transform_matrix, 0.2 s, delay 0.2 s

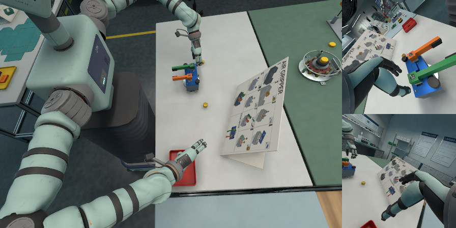R 387 -307 1086, 14 50 -85, 88 32 34, 81, tips 13 -10 103, 18 89 104, 3 90 105. L 463 203 992, -1 -1 -100, -28 96 -1, 42, tips 13 -12 105, 17 -66 105, 3 -66 106. Base. Camera 381 -484 1714, -8 46 -88, 99 -4 -12
right matrix: -0.448 0.883 0.143 0.387 0.801 0.324 0.504 -0.307 0.398 0.340 -0.852 1.086; gripper: 0.081; thumb: 0.013 -0.010 0.103; index: 0.018 0.089 0.104; middle: 0.003 0.090 0.105
left matrix: -0.960 -0.280 -0.011 0.463 -0.280 0.960 -0.011 0.203 0.014 -0.008 -1.000 0.992; gripper: 0.042; thumb: 0.013 -0.012 0.105; index: 0.017 -0.066 0.105; middle: 0.003 -0.066 0.106
base: 0.000 0.000 0.000

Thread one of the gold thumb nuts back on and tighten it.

right matrix: -0.447 0.883 0.143 0.387 0.801 0.324 0.504 -0.306 0.399 0.340 -0.852 1.086
left matrix: -0.819 -0.574 0.001 0.505 -0.574 0.819 0.003 0.281 -0.003 0.002 -1.000 0.947
